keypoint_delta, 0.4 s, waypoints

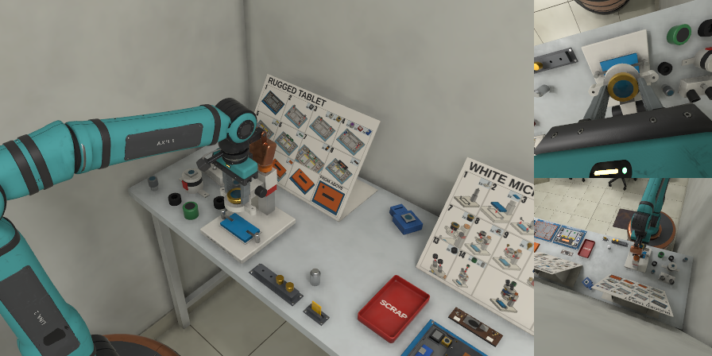R -102 783 929, -4 100 5, -71 -7 70, 51. Base. Camera 934, -2 62 78, 100 3 0

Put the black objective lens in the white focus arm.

R501507501494500501502500495 B501500500
